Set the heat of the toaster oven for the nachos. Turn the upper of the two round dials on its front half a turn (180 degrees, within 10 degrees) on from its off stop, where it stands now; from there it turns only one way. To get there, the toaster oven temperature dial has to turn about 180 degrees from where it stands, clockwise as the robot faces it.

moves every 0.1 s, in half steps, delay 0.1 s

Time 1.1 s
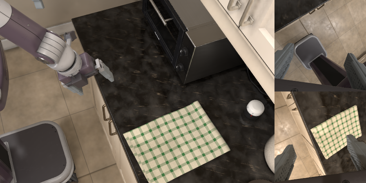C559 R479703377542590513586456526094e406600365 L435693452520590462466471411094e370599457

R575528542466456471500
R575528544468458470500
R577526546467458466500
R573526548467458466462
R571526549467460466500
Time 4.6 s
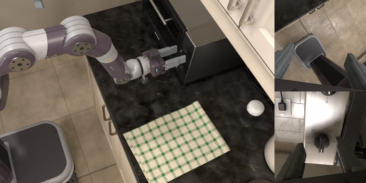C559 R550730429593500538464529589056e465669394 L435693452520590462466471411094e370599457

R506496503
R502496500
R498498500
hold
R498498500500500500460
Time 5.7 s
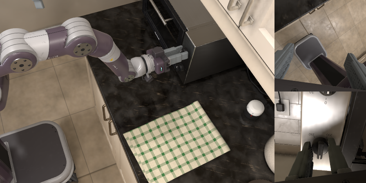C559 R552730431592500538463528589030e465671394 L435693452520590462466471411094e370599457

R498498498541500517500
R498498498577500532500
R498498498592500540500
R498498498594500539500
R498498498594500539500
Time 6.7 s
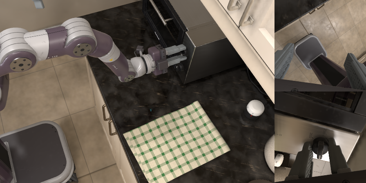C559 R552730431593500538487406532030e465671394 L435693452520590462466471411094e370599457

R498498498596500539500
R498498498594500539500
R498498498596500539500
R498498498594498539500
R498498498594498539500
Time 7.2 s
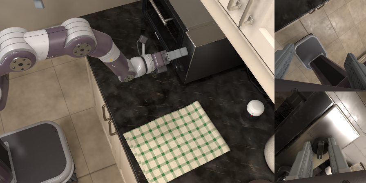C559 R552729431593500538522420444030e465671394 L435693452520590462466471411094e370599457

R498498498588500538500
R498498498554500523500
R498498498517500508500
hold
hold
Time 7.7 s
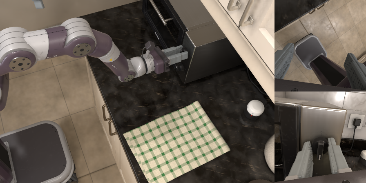C559 R552729431593500538536473411030e465671394 L435693452520590462466471411094e370599457

hold
R498498498500500500516
hold
hold
hold
R485498494500500500524
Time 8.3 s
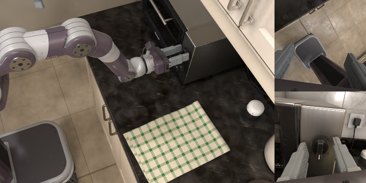C559 R552730430593500538536473411046e465671394 L435693452520590462466471411094e370599457

R462498485
R438496476500498500524
R421498469
R419498469
R427498472e498482500 Le500500502
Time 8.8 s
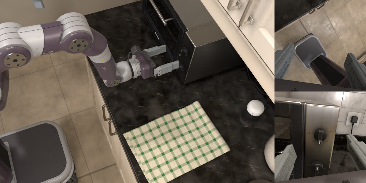C559 R538729424592501538537473411094e463665393 L435693452520590462466471411094e370599457

R449498479
R479500491
R494500499
hold
hold
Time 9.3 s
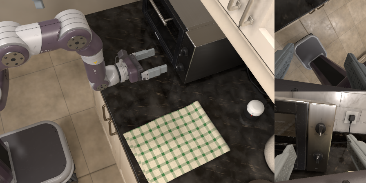C559 R529730421592500538537473411094e463662393 L435693452520590462466471411094e370599457

hold
hold
hold
hold
hold
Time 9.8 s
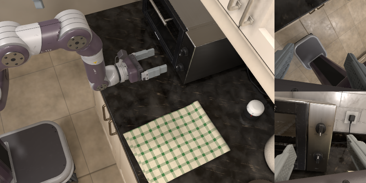C559 R529730421592500538537473411094e463663393 L435693452520590462466471411094e370599457

hold
hold
hold
hold
hold
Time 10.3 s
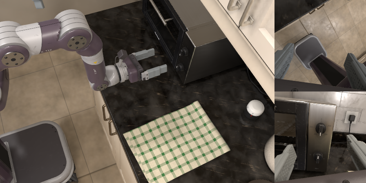C559 R529730421592500538537473411094e463663393 L435693452520590462466471411094e370599457

done
